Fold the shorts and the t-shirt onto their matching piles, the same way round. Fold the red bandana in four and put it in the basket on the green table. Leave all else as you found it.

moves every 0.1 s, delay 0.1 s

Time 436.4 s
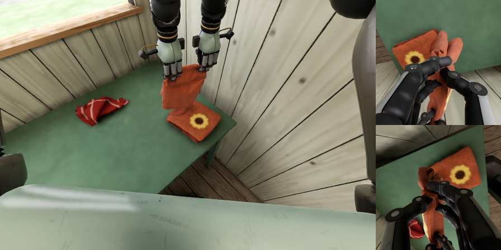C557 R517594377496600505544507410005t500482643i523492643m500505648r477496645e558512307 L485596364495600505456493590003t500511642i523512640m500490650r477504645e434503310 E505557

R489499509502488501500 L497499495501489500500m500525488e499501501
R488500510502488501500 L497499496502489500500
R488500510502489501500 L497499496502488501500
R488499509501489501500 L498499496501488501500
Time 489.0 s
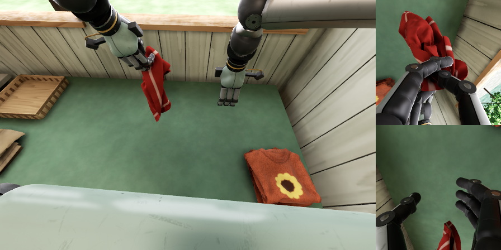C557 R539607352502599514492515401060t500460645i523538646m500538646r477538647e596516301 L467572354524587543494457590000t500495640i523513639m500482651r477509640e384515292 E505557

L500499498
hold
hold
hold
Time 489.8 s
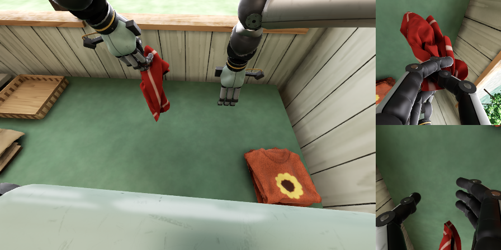C557 R539606352502599514492515401060t500460645i523538646m500538646r477538647e596515301 L467571353524587542494458590000t500495640i523513639m500482651r477509640e384515291 E505557

hold
hold
hold
hold
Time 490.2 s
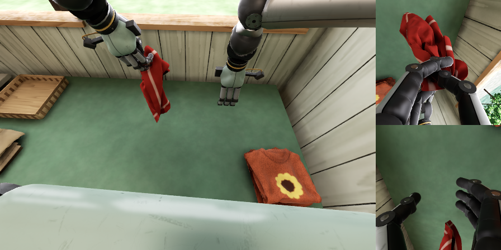C557 R539606352502599514492515401060t500460645i523538646m500538646r477538647e596515301 L467571353524587542494458590000t500495640i523513639m500482651r477509640e384515291 E505557

hold
L501499499
hold
hold
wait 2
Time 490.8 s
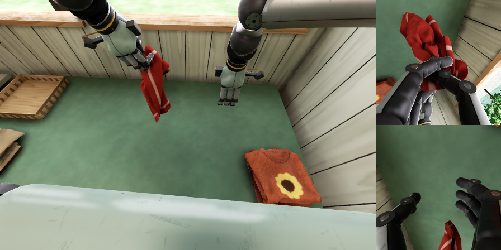C557 R539606352502599514492515401060t500460645i523538646m500538646r477538647e596515301 L467571353524587542494458590000t500495640i523513639m500482651r477509640e384515291 E505557

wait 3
R501495499e499497502 L501496498e501496502
R501489499e499491502 L501489498e501490502
R500483499e498484501 L501482499e501484501
R500478498e498481500 L500478499e501481501
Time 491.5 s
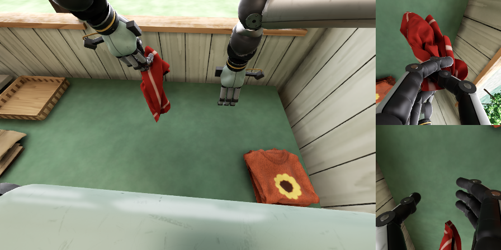C557 R539607352502599514492515401060t500460645i523538646m500538646r477538647e596516301 L467572353524587542494458590000t500495640i523513639m500482651r477509640e384515291 E505557

R500474498e499479500 L500474498e502479501
R501475499e499479500 L501474498e502478501
R501479499e499481501 L501478499e501480502
R501479499e498481501 L501479499e501480502
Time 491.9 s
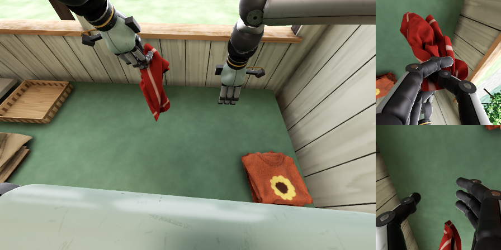C557 R539605352501599515492515401060t500460645i523538646m500538646r477538647e596516301 L467570353524587542494458590000t500495640i523513639m500482651r477509640e384515291 E505557

R501480499e498481501 L501480499e501480501
R501482498e499482502 L501481498e501482501
R500481498e499482502 L500480498e501482502
R500478499e498481501 L500478499e501480502
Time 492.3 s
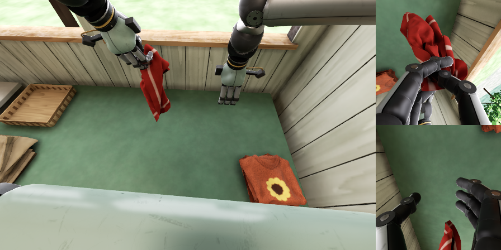C557 R539605352502599514492515401060t500460645i523538646m500538646r477538647e596516300 L467570353524587542494458590000t500495640i523513639m500482651r477509640e384515291 E505557

R501479499e498481501 L501479499e501480501
R501480499e499482501 L501480498e501481501
R501480498e499482502 L501480498e501481502
R501480498e499481502 L501479499e501480502
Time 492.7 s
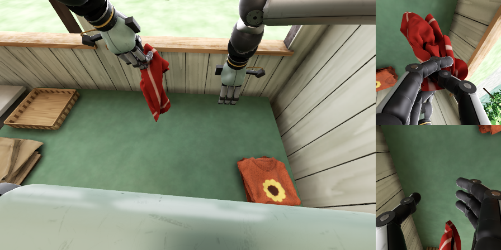C557 R539605352502599515492515401060t500460645i523538646m500538646r477538647e596516300 L467570353524587542494458590000t500495640i523513639m500482651r477509640e384515291 E505557

R501481499e498481502 L501481499e501480502
R500486499e498484503 L501486498e500483502
R500493498 L500493498
hold
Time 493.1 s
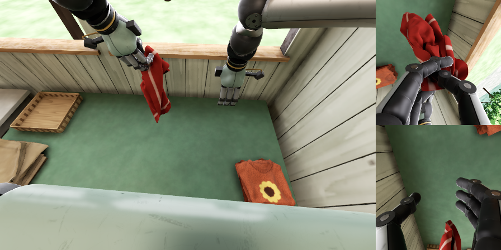C557 R539607352502599514492515401060t500460645i523538646m500538646r477538647e596516301 L467572353524587542494458590000t500495640i523513639m500482651r477509640e384515291 E505557

R501499499
hold
hold
hold
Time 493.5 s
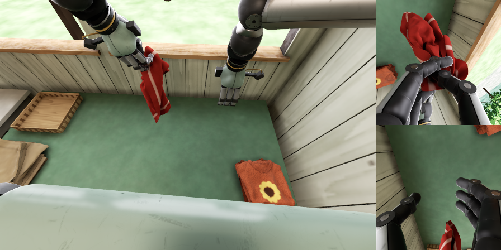C557 R539607352502599514492515401060t500460645i523538646m500538646r477538647e596516301 L467572353524587542494458590000t500495640i523513639m500482651r477509640e384515291 E505557

R498501495501501502500t500503500i500497500m500497500r500497500
R496505490502503504500t500505500i500495500m500495500r500495500
R494508486504505507500
R492510483505507509500t500507499
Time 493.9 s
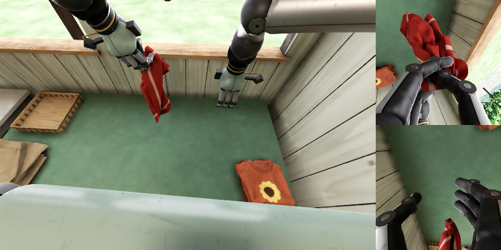C557 R538608350499599516490516402057t500461645i523536646m500536646r477536647e599517300 L467572353524587542494458590000t500495640i523513639m500482651r477509640e384515291 E505557

R489513481506508511500t500501500i500499500m500499500
R486514480506508512500t500503500i500498500m500498500r500498500
R484514480506509512500t500500501i500499500m500499500r500499499
R482514481506509512500r500499500
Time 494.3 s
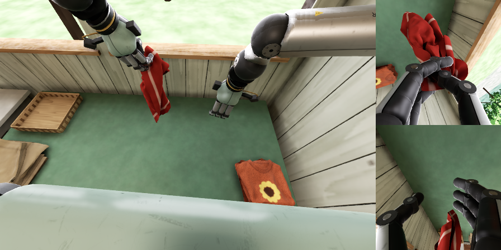C557 R531614343485595526474522406049t500466645i523533646m500533646r477533647e607523298 L467572353524587542494458590000t500495640i523513639m500482651r477509640e384515291 E505557

R481514483506509512500t500499500
R481513484506509512500
R480513485507508512500e503518503
R479513487507508512500
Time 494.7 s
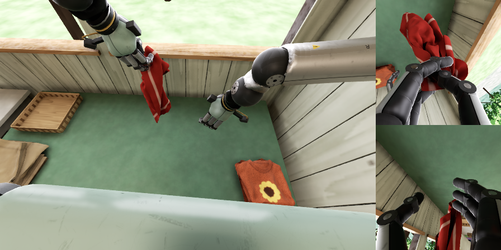C557 R523620336473588538457524413050t500465645i523533646m500533646r477533647e612532298 L467572353524587542494458590000t500495640i523513639m500482651r477509640e384515291 E505557

R477513488506509512500
R477513489506509512500
R477513491507508512500
R476513492507508513500
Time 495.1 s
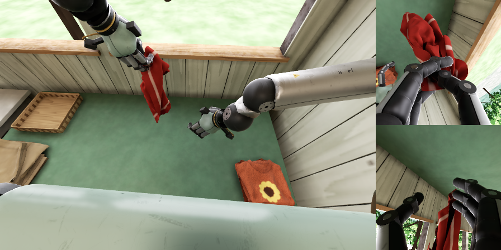C557 R513626332464578550442523422050t500465645i523533646m500533646r477533647e610541301 L467572353524587542494458590000t500495640i523513639m500482651r477509640e384515291 E505557

R475512494507509513500e491533507
R475512496507509512500
R475511497506508511500
R475510498506508511500e489532503
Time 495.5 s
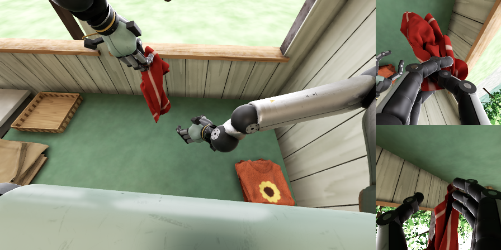C557 R501632331458566563428519433050t500465645i523533646m500533646r477533647e606555305 L467572353524587542494458590000t500495640i523513639m500482651r477509640e384515291 E505557

R475509499506507511500e474511511
R474510500506507510500e452489523
R473509502506508510500e430479528
R469511503506508511500e413479525
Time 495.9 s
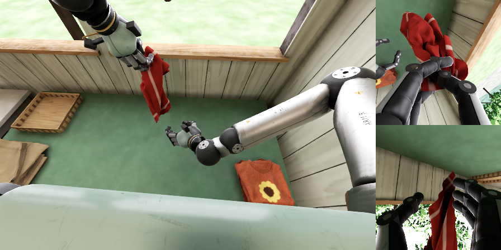C557 R490637331457554572419512443050t500465645i523533646m500533646r477533647e593562310 L467572353524587542494458590000t500495640i523513639m500482651r477509640e384515291 E505557

R468510504507508511500e410489514
R470508504506508510500e427499505
R475507502505506509500e446503498
R483504501504504506500e468504497
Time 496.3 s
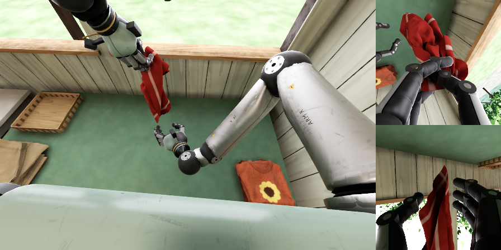C557 R477641333458541581412503453050t500465645i523533646m500533646r477533647e559557316 L467572353524587542494458590000t500495640i523513639m500482651r477509640e385515291 E505557

R490502500502503504500e486505499
R496500499
hold
hold
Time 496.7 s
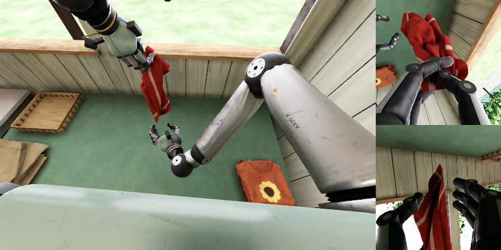C557 R473642334459536584410500456050t500465645i523533646m500533646r477533647e548557316 L467572353524587542494458590000t500495640i523513639m500482651r477509640e385515291 E505557

hold
hold
R502500498
hold
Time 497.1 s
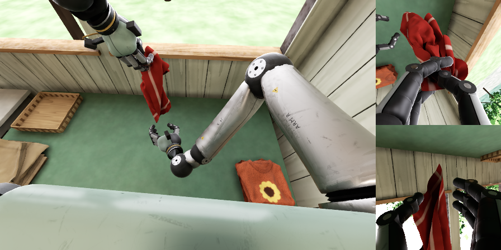C557 R473642333459537584410500456050t500465645i523533646m500533646r477533647e549557316 L467572353524587542494458590000t500495640i523513639m500482651r477509640e384515291 E505557

R502499498
hold
hold
hold
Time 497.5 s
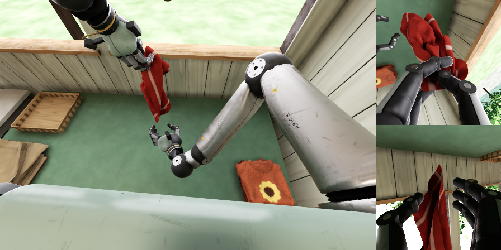C557 R473642333459537584410500456050t500465645i523533646m500533646r477533647e548557316 L467572353524587542494458590000t500495640i523513639m500482651r477509640e384515291 E505557

hold
R499501500501501500500
R496502501501503501500
R493504502501504501500
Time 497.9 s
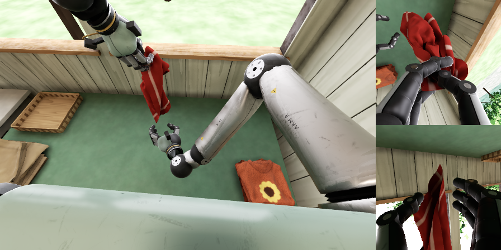C557 R473642333460536584410501457050t500465645i523533646m500533646r477533647e548558316 L467572353524587542494458590000t500495640i523513639m500482651r477509640e384515291 E505557

R492505505501505500500
R491506506502505500500
R491507506502506501500
R491506507502507501500
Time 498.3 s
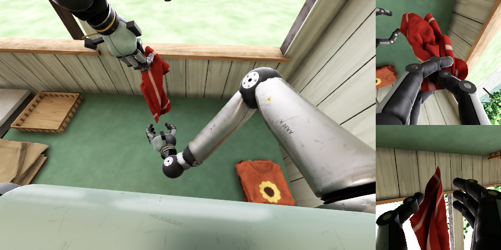C557 R469645336466534587407501463050t500465645i523533646m500533646r477533647e547566314 L467572353524587542494458590000t500495640i523513639m500482651r477509640e384515291 E505557

R491506507502507501500
R492506508502506501500
R494505509501504501500
R495504510
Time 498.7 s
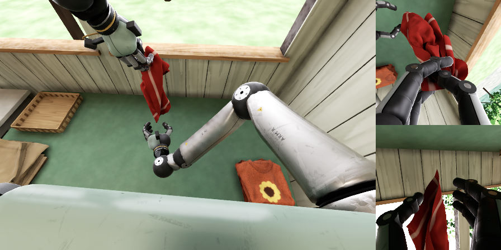C557 R465648340475531592404500473050t500465645i523533646m500533646r477533647e544574312 L467572353524587542494458590000t500495640i523513639m500482651r477509640e385515291 E505557

R496505510500501500500
R497504511
R497504511
R498504513
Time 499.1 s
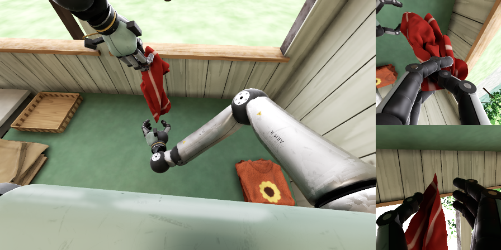C557 R462650345476531592403500475050t500465645i523533646m500533646r477533647e545579311 L467572353524587542494458590000t500495640i523513639m500482651r477509640e385515291 E505557

R498503513
R499502511
R500502509
R500501507
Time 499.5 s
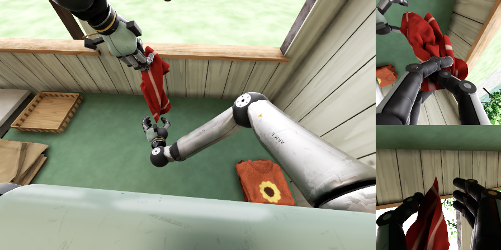C557 R462652351476531592403500475050t500465645i523533646m500533646r477533647e546581310 L467572353524587542494458590000t500495640i523513639m500482651r477509640e385515291 E505557

R500500504
hold
hold
R501499499
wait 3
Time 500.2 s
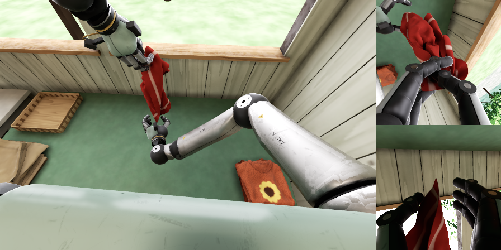C557 R461653353476532592403500475050t500465645i523533646m500533646r477533647e547582310 L467572353524587542494458590000t500495640i523513639m500482651r477509640e385515291 E505557

Rt500503500i500497500m500497500r500496500
Rt500505500i500495500m500495500r500495500
Rr500495500
Rt500505500i500495500m500495500r500495500
Rt500505500i500495500m500495500r500495500
Rt500505500i500495500m500495500r500495500
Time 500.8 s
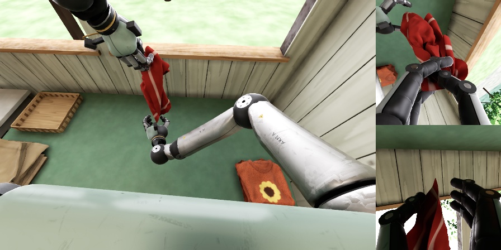C557 R461653353476532592403500475041t500469645i523528646m500528646r477527647e547582310 L467572353524587542494458590000t500495640i523513639m500482651r477509640e385515291 E505557

Rt500505500i500495500m500496500r500495500
Rt500505500i500496500m500496500r500495500
Rt500505500i500496500m500496500r500495500
Rt500505500i500496500m500496500r500495500
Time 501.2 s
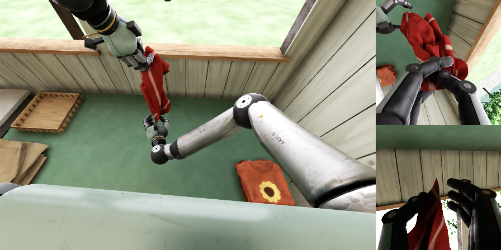C557 R461653353476532592403500475031t500475645i523523646m500523646r477522647e547582310 L467572353524587542494458590000t500495640i523513639m500482651r477509640e385515291 E505557

Rt500505500i500496500m500496500r500495500
Rt500505500i500496500m500496500r500495500
Rt500505500i500496500m500496500r500495500
Rt500505500i500496500m500496500r500495500
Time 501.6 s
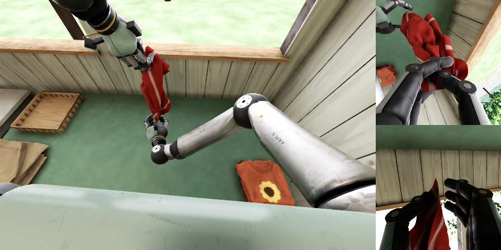C557 R461653353476532592403500475021t500480645i523518646m500518646r477516647e547582310 L467572353524587542494458590000t500495640i523513639m500482651r477509640e385515291 E505557

Rt500505500i500496500m500496500r500495500
Rt500505500i500496500m500496500r500495500
Rt500505500i500496500m500496500r500494500
Rt500505500i500495500m500496500r500494500
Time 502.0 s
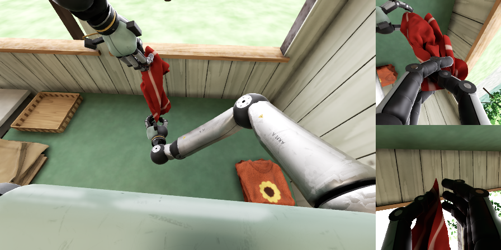C557 R461653353476532592403500475012t500484645i523515646m500514646r477511647e547582310 L467572353524587542494458590000t500495640i523513639m500482651r477509640e385515291 E505557

Rt500505500i500495500m500495500r500495500
Rt500505500i500495500m500495500r500494500
Rt500505500i500495500m500495500r500494500
Rt500505500i500495500m500495500
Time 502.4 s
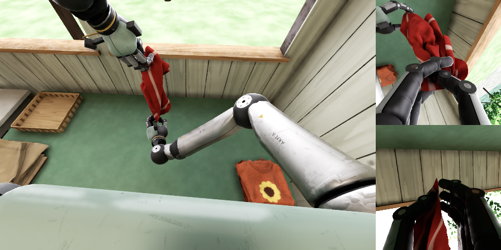C557 R461653353476532592403500475002t500490645i523509646m500510646r477505647e547582310 L467572353524587542494458590000t500495640i523513639m500482651r477509640e385515291 E505557

Rt500505500i500495500m500494500
Rt500506499i500495500m500493499
Rt500503499i500499500m500497499
Rt500514493i500495497m500491496r500494497
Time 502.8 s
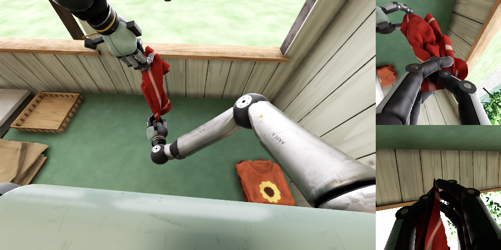C557 R461653353476532592403500475000t500491646i523503647m500508648r477500647e547582310 L467572353524587542494458590000t500495640i523513639m500482651r477509640e385515291 E505557

Rt500524487i500490495m500485493r500489494
Rt500530481i500486493m500480491r500486492
Ri500490495m500479490
Rt500525483r500494497
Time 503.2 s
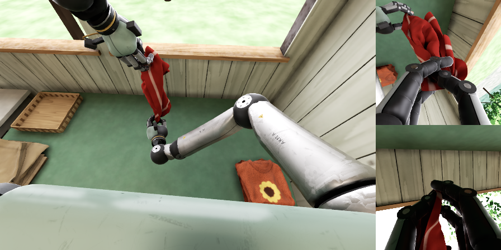C557 R461653353476532592403500475000t500496645i523495643m500511649r477492643e547582310 L467572353524587542494458590000t500495640i523513639m500482651r477509640e385515291 E505557

Rr500498499
hold
hold
hold
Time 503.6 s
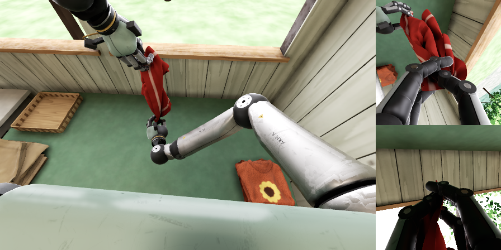C557 R461653353476532592403500475000t500499644i523490640m500513649r477487640e547582310 L467572353524587542494458590000t500495640i523513639m500482651r477509640e385515291 E505557

hold
hold
hold
hold
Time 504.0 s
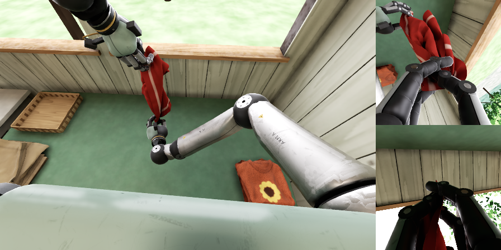C557 R461653353476532592403500475000t500499644i523490640m500513649r477487640e547582310 L467572353524587542494458590000t500495640i523513639m500482651r477509640e385515291 E505557

hold
hold
hold
hold
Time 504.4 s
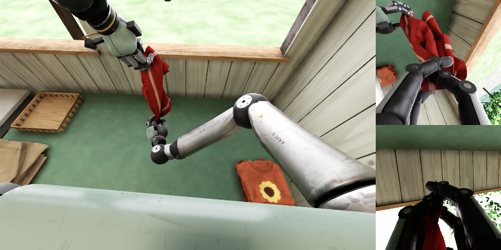C557 R461653353476532592403500475000t500499644i523490640m500513649r477487640e547582310 L467572353524587542494458590000t500495640i523513639m500482651r477509640e385515291 E505557

hold
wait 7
R507499499500499499500 L500499499
R514499499499497497500 L499500499e499497497
R522498499498495495500 L498502499e498496495
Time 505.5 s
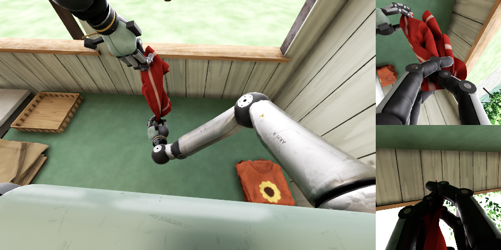C557 R463653353476532591404501474000t500499644i523490640m500513649r477487640e548582310 L467572354524587542494458590000t500495640i523513639m500482651r477509640e385515291 E505557

R527497498498494493500 L498502499e498498496
R531496498497494492500 L497503499
R533495498497493491500 L495503499
R534495499497492491500t500522485 L495504499
